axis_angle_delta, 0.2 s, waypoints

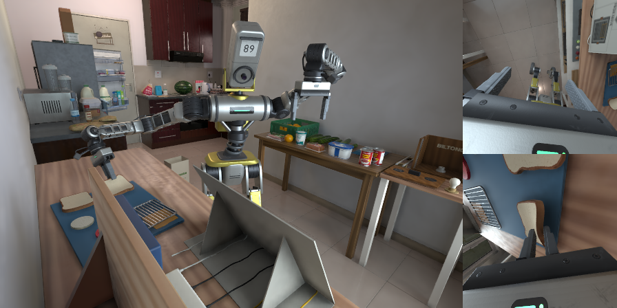R 144 -585 62, 38 36 -85, -62 -58 -53, 17. L 425 151 368, 0 0 -100, 0 -100 0, 110. Base. Camera 1183 -336 517, -91 25 -33, 25 97 3

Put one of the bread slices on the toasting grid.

right position: 0.0 0.0 0.0; rotation: 0.87 -0.50 0.03 0.1
left position: 0.0 0.0 0.0
